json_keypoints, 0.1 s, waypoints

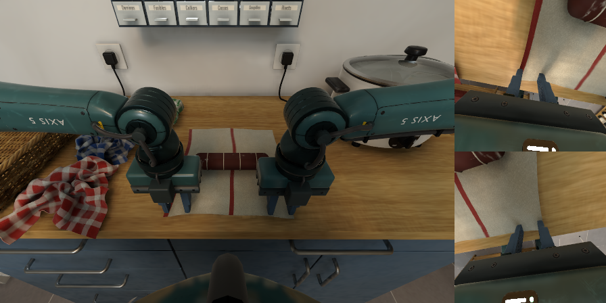R 324 -107 919, 1 0 -100, 0 -100 0, 30. L 330 102 916, 0 0 -100, 1 -100 0, 31. Base. Head 0 42. Camera 113 0 1259, 74 0 -67, 0 -100 0
{"right": {"points": [322.4, -106.8, 1038.9, 323.5, -81.7, 918.9, 323.7, -131.8, 918.9]}, "left": {"points": [329.5, 102.2, 1036.0, 329.9, 76.8, 915.9, 329.5, 128.1, 916.0]}, "base": [0.0, 0.0, 0.000], "head": [0.001, 0.733]}

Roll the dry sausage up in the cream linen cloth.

{"right": {"points": [322.0, -106.8, 1036.1, 323.1, -81.7, 916.2, 323.2, -131.8, 916.1]}, "left": {"points": [329.6, 102.4, 1033.4, 329.6, 76.7, 913.4, 329.6, 128.0, 913.4]}, "base": [0.3, 0.6, 0.000], "head": [0.001, 0.736]}
